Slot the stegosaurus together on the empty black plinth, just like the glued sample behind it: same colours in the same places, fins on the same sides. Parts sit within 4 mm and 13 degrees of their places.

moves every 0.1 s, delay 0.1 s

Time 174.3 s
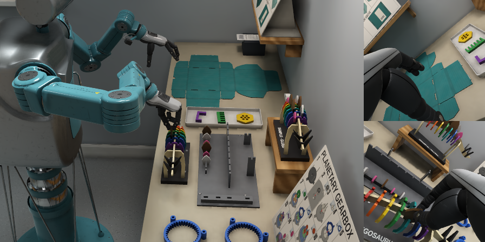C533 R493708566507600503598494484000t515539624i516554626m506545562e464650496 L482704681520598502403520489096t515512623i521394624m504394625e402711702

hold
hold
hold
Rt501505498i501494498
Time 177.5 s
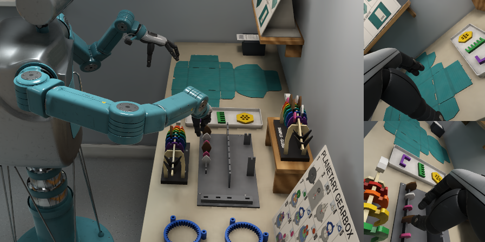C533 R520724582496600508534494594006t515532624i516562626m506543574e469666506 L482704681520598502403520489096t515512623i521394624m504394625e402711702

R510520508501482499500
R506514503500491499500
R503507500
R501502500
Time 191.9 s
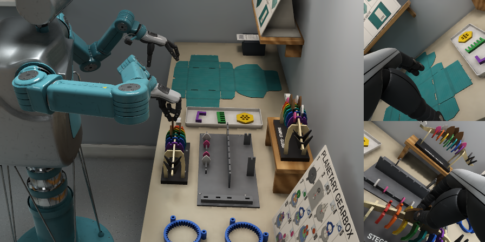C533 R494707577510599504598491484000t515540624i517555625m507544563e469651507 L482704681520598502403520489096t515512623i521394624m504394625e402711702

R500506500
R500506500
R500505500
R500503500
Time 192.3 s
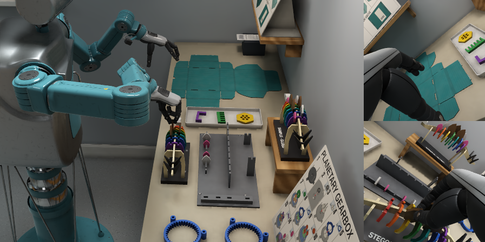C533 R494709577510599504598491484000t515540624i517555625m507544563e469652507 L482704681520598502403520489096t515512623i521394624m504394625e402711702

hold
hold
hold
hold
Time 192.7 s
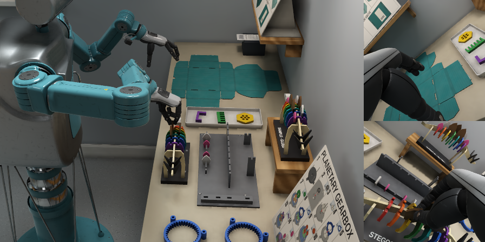C533 R494710577510599504598491484000t515540624i517555625m507544563e470653507 L482704681520598502403520489096t515512623i521394624m504394625e402711702

hold
hold
Rt502510497m500501500
hold
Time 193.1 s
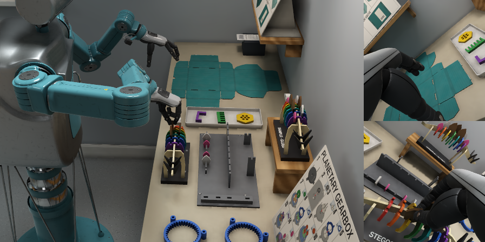C533 R494710577510599504598491484000t515540624i517555625m507544563e470653507 L482704681520598502403520489096t515512623i521394624m504394625e402711702

hold
hold
hold
hold
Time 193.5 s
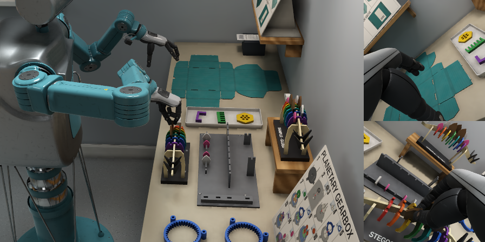C533 R494710577510599504598491484000t516540624i517555625m507545563e469653507 L482704681520598502403520489096t515512623i521394624m504394625e402711702

hold
hold
hold
hold
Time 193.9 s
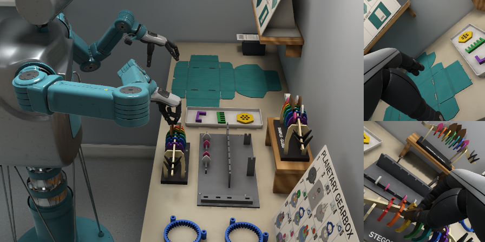C533 R494710577510599504598491484000t516540624i517555625m507545563e469653507 L482704681520598502403520489096t515512623i521394624m504394625e402711702

hold
hold
hold
hold
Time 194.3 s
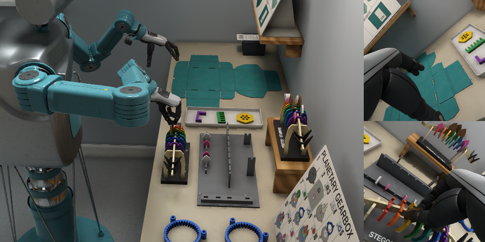C533 R494710577510599504598491484000t516540624i517555625m507545563e469653507 L482704681520598502403520489096t515512623i521394624m504394625e402711702

hold
hold
hold
hold
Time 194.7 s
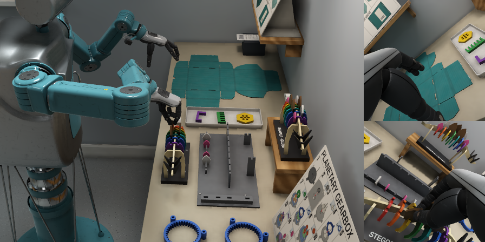C533 R494710577510599504598491484000t516540624i517555625m507545563e469653507 L482704681520598502403520489096t515512623i521394624m504394625e402711702

hold
hold
hold
hold
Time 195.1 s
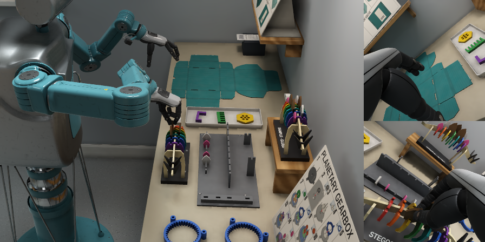C533 R494710577510599504598491484000t516540624i517555625m507545563e469653507 L482704681520598502403520489096t515512623i521394624m504394625e402711702

hold
hold
hold
hold
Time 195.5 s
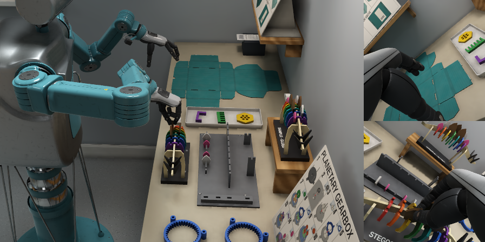C533 R494710577510599504598491484000t516540624i517555625m507545563e469653507 L482704681520598502403520489096t515512623i521394624m504394625e402711702

hold
hold
hold
hold
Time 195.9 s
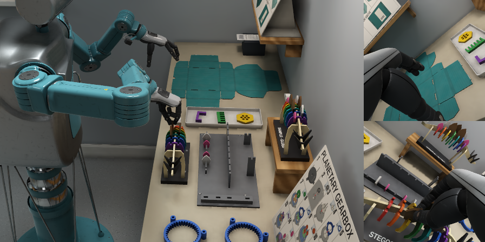C533 R494710577510599504598491484000t516540624i517555625m507545563e469653507 L482704681520598502403520489096t515512623i521394624m504394625e402711702

hold
hold
hold
hold
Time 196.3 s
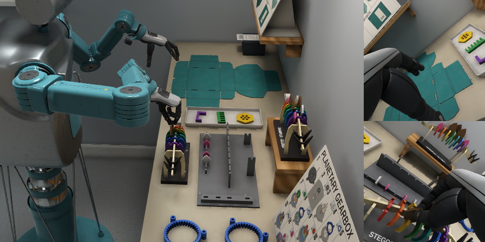C533 R494710577510599504598491484000t516540624i517555625m507545563e469653507 L482704681520598502403520489096t515512623i521394624m504394625e402711702

hold
hold
hold
hold
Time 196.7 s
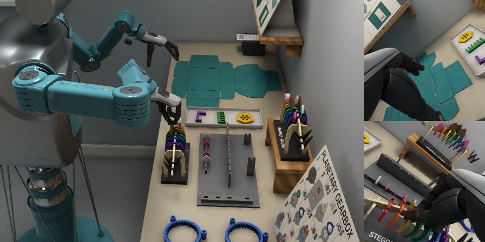C533 R494710577510599504598491484000t516540624i517555625m507545563e469653507 L482704681520598502403520489096t515512623i521394624m504394625e402711702

hold
hold
hold
hold
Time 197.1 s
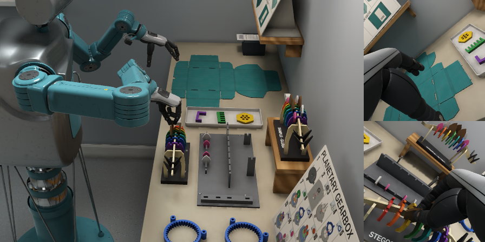C533 R494710577510599504598491484000t516540624i517555625m507545563e469653507 L482704681520598502403520489096t515512623i521394624m504394625e402711702

hold
hold
hold
hold
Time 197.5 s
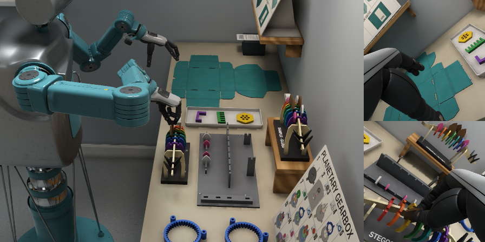C533 R494710577510599504598491484000t516540624i517555625m507545563e469653507 L482704681520598502403520489096t515512623i521394624m504394625e402711702

hold
hold
hold
hold
hold
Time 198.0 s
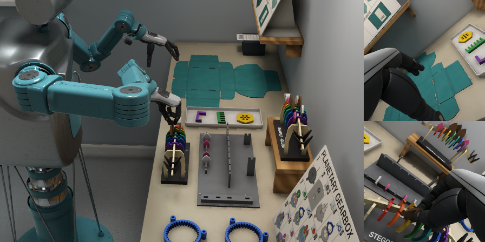C533 R494710577510599504598491484000t516540624i517555625m507545563e469653507 L482704681520598502403520489096t515512623i521394624m504394625e402711702

hold
hold
hold
hold
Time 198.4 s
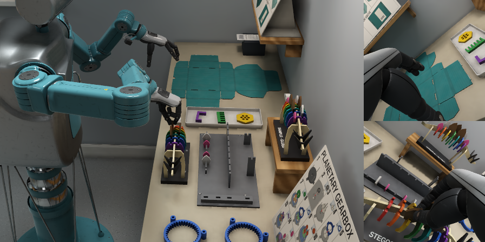C533 R494710577510599504598491484000t516540624i517555625m507545563e469653507 L482704681520598502403520489096t515512623i521394624m504394625e402711702

hold
hold
hold
hold
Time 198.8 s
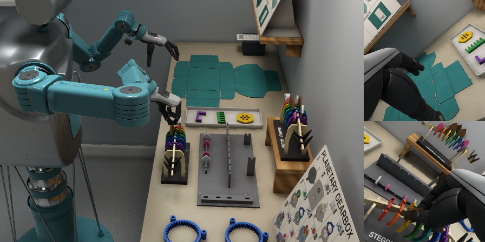C533 R494710577510599504598491484000t516540624i517555625m507545563e469653507 L482704681520598502403520489096t515512623i521394624m504394625e402711702

hold
hold
hold
hold
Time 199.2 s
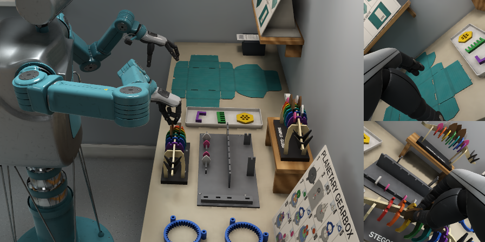C533 R494710577510599504598491484000t516540624i517555625m507545563e469653507 L482704681520598502403520489096t515512623i521394624m504394625e402711702

hold
hold
hold
hold
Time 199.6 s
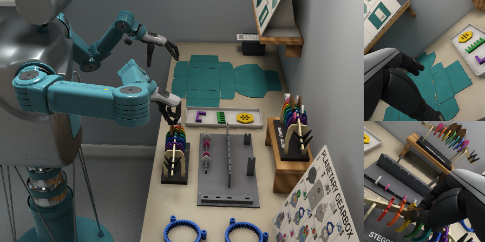C533 R494710577510599504598491484000t516540624i517555625m507545563e469653507 L482704681520598502403520489096t515512623i521394624m504394625e402711702

hold
hold
hold
hold
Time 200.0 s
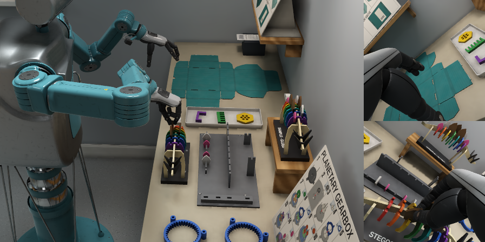C533 R494710577510599504598491484000t516540624i517555625m507545563e469653507 L482704681520598502403520489096t515512623i521394624m504394625e402711702

Rt502507498i501494498
Rt500502499i500498499
Rt500499500i500501500
Rt500499500i500501500
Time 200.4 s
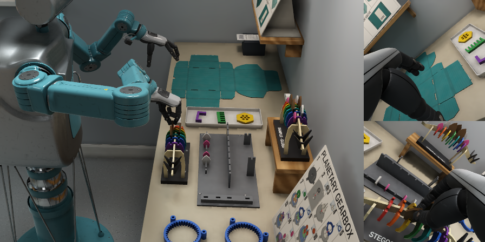C533 R494710577510599504598491484000t515539624i517556625m507545563e469653507 L482704681520598502403520489096t515512623i521394624m504394625e402711702

Rt500498500i500502500
Rt500498500i500502500
Rt500497500i499502500
Rt500497500m500500502
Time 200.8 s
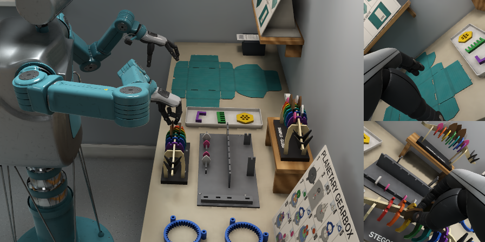C533 R494710577510599504598491484001t515536624i516558625m507545563e470653507 L482704681520598502403520489096t515512623i521394624m504394625e402711702

R500498500m500498506
R500489500i500501500m500499504
R502478500t500499500m500498505
R506464499m500498504e497479496
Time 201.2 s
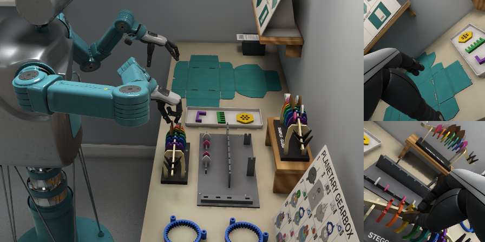C533 R494703577510599504598491484002t515534624i516560625m507543569e469650506 L482704681520598502403520489096t515512623i521394624m504394625e402711702

R511459497500497500500t500497500i499502500e493474491
R513472496500487500500m499500502e489485478
R513489495500476500500m499501502
R513501495500470501500i500501500
